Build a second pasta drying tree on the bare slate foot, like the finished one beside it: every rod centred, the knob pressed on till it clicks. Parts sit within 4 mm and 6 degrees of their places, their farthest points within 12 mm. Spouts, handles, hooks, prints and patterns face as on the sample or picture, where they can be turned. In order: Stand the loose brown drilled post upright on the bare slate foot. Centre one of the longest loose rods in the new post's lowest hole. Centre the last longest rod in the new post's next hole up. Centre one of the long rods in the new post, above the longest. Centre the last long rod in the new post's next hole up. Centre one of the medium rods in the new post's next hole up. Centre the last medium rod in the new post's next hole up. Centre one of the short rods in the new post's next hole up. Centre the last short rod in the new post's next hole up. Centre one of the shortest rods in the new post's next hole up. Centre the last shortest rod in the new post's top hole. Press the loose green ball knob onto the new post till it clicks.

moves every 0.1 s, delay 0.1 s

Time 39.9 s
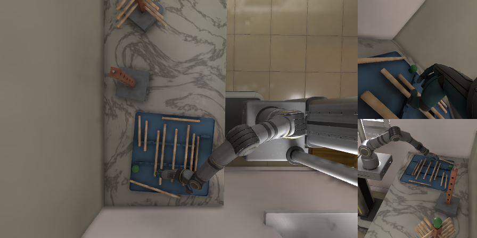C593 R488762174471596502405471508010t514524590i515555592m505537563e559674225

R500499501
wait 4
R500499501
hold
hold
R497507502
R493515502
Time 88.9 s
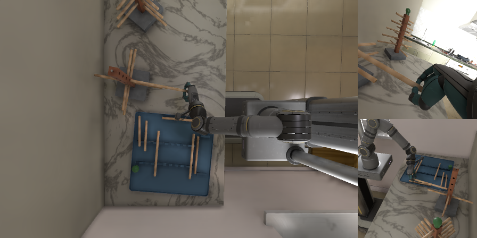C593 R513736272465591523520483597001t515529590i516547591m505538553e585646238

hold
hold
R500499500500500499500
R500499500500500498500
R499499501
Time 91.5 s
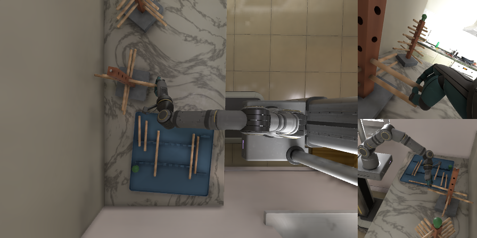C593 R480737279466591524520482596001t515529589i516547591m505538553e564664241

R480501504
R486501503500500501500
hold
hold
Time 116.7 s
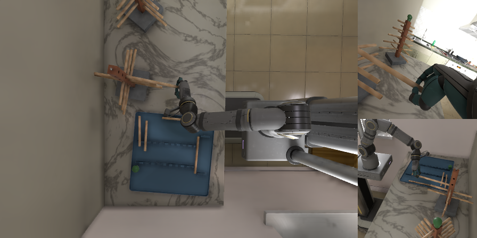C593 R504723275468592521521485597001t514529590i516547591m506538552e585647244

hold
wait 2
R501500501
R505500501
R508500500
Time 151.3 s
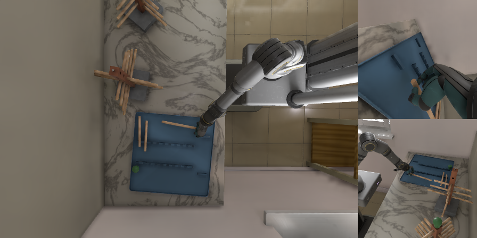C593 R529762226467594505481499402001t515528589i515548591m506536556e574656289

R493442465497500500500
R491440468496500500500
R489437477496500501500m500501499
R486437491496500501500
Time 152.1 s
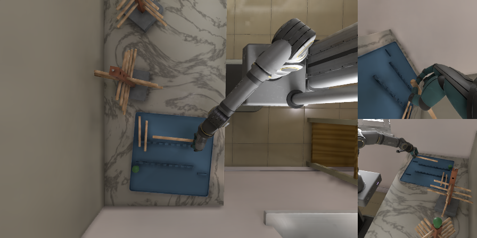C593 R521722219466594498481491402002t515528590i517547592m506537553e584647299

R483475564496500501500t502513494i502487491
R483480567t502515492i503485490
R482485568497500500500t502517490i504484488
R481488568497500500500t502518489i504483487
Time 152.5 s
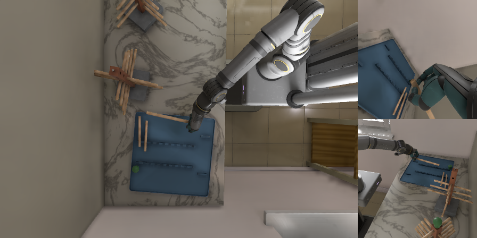C593 R517714237466594495481488403002t515528590i515547592m506537553e589646316

R480491568496500500500t502518490
R479494565
R478496557497500500500i504483488
R477498546498500500500t501513493i503487491m500501499
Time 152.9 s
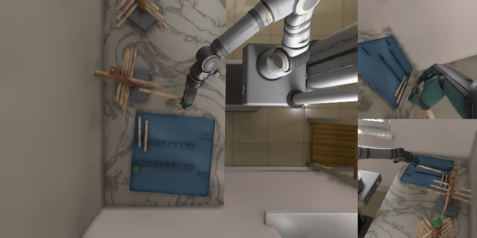C593 R509710263465593490482483403001t515528590i516547592m506537553e592651332

R477499531t500509496i502491494
R479500519t500508497i502491495
R483500509
R488500504
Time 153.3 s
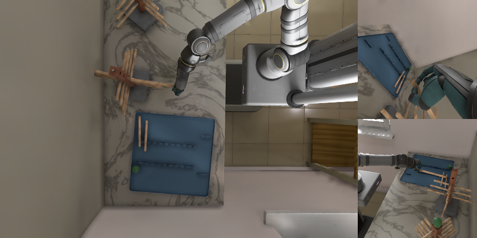C593 R503710273465593489482482403002t515528590i516547592m506538552e590656339

R493500502
hold
hold
hold
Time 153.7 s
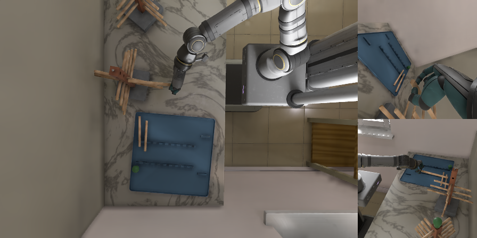C593 R499710274465593489482482403002t515528590i517547592m506538552e587657339

R497499500500502502500
R495499501500505503500
R493499501500507504500
R493499501500507503500
R494500501
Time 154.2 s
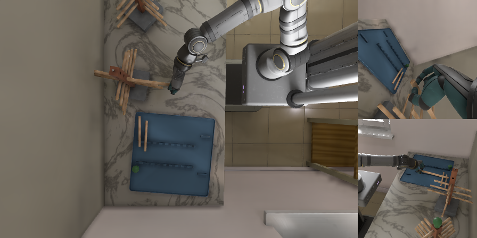C593 R498710274462592491478481404002t515528590i517547592m506538552e588656338

R495500501500502501500
R495500501
R496500501
R495500501
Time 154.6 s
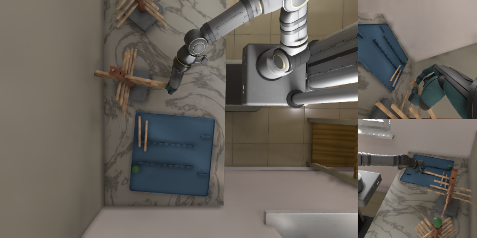C593 R496710275460591492474481405002t515528590i517547592m506538552e588656337

R495500502
R494499502
R494499502
R495500501
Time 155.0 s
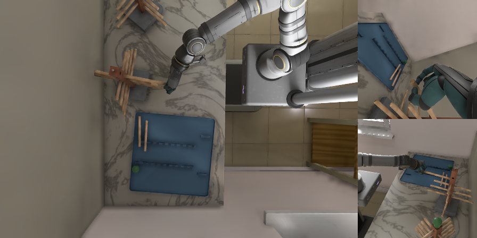C593 R494710275460591492474481405002t515528590i517547592m506538552e587656337

hold
hold
Rt502508497i501491494
hold
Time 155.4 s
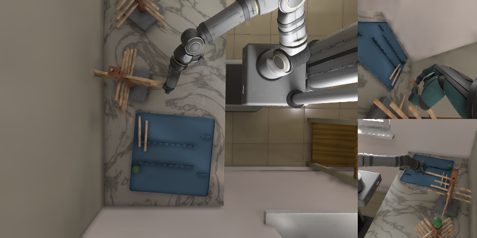C593 R493710275460591492475481405002t515528590i517547592m506538552e586657337

R498499501
R488499502t501509495i498490493
R474500504t501512494i497489492
R460501506t500511495i498490493
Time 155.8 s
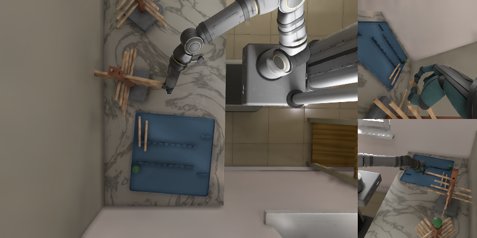C593 R492710275460591492474481405002t517528591i519546591m506538552e585657337

R450501509t501512495
R450502510t501513494i502488492
R455502509t501515493i501486490
R464502507501500501500t501516491i502484488
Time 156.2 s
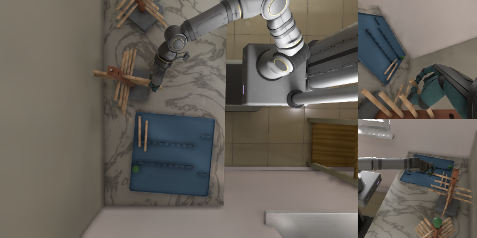C593 R478710278461592492475481405002t517528590i518547592m506538552e574664333

R472501506t502518490i504483487
R480501505i504483487
R486500504500501501500
hold
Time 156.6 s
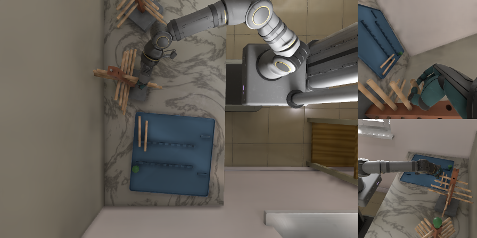C593 R468710279460591492476481405002t516528590i515547592m506538552e566671329

hold
hold
hold
R497500501
R496500502
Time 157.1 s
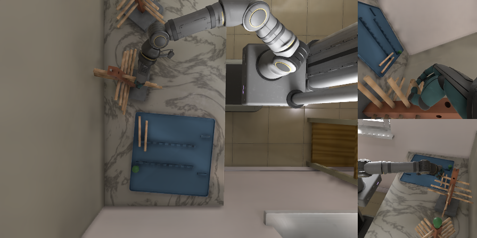C593 R466710280460591493475481405002t516528590i516547592m506538552e565672328

R496500502
hold
hold
hold
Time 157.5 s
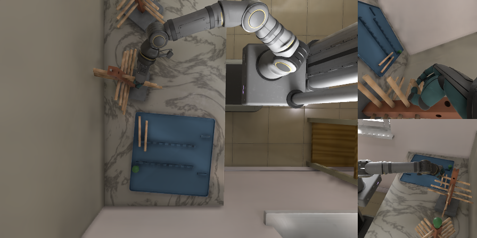C593 R465710280460591493475481405002t516528590i516547592m506538552e564672328

Rt501514493i503486490
Rt500505498i501495497
Rt500499500i500501500
Rt500498500i500501500
Rt500498500i500502500
Rt500498500i500502500
Rt499495501i499507500m500499502
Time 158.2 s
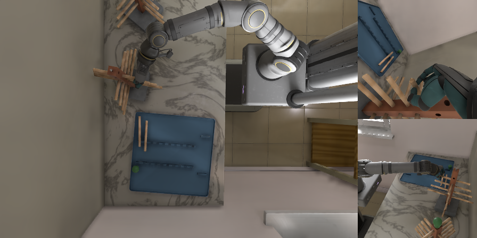C593 R465710280460591493475481405005t516526590i516550592m506538552e564672328

Rt499495500m500499505
Rt499498500i499504500m500498506
Rt499501500m500499506
R501497500m499500505
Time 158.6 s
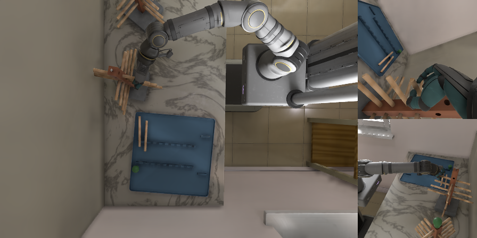C593 R465710280460591493475481405011t515522591i515555592m506536557e564673328

R506486502500501499500
R513473502499502498500m500500502
R517466493497508496500
R517469480495513493500m500500501
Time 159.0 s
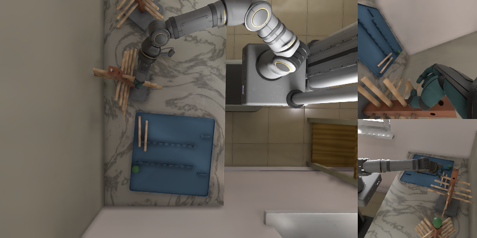C593 R467705280461592493473481406010t515524591i514555592m505536561e566670328

R513486466494517491500
R508505457493519491500
R504522455492520491500
R501530456492520492500
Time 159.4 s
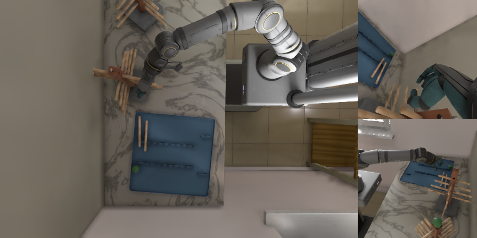C593 R472701269469595493453478415010t515524591i514555592m505536562e570662323

R500536459491520492500
R499539461491519493500
R499542464490519493500
R499543466490519494500
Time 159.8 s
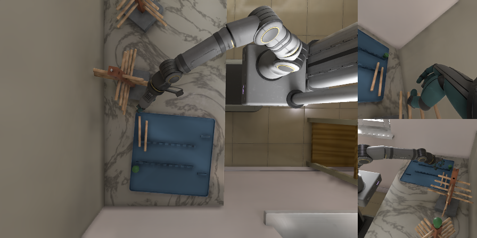C593 R472714254476597490432476431010t515524591i514555592m505536562e569660314

R498544468490520495500
R498545469489520495500
R497546471489520496500
R497548473489520496500
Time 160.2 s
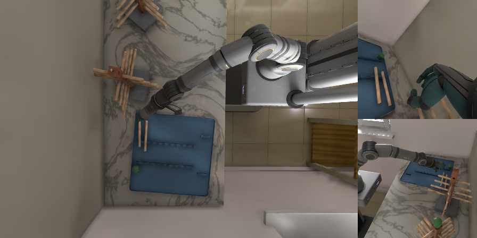C593 R471730242479596483416474452010t515524591i514555592m505536562e566662301

R497548475489519498500
R497549477489519498500
R496549479489519499500
R496549481489519499500
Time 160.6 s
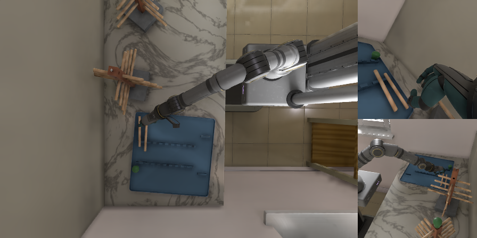C593 R470747233478594475407472477010t515524591i514555592m505536562e564668285

R495544485490517500500
R495538490491515501500
R496529494493511501500
R497523497495509501500
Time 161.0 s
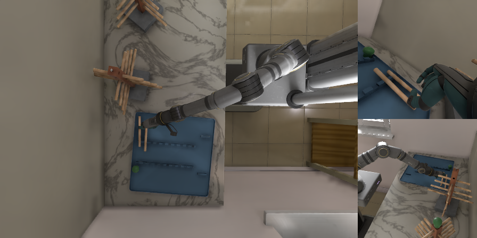C593 R468762228473591469404471499010t515524591i514555592m505536562e565680270

R497516499497506500500
R498511500498504500500
hold
hold
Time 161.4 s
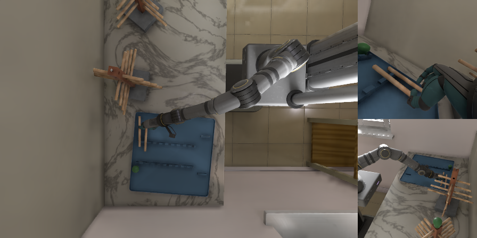C593 R467768227470590467405471507010t515524591i514555592m505536562e565687265

R500500501
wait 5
R500499502
hold
hold
hold
R497508502
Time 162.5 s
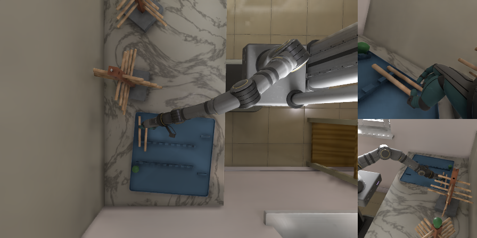C593 R467768227470590467405471507010t515524591i514555592m505536562e565688265

R495517503
R493522503
R494520503
R496512502
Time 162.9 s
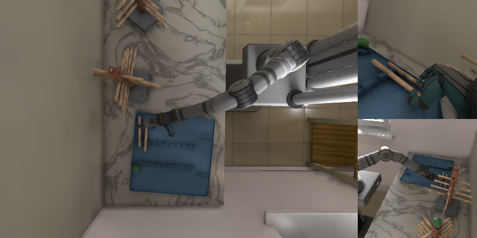C593 R465772228470590467405471507010t515524591i514555592m505536562e564692265

R499506501
hold
R500500501
hold
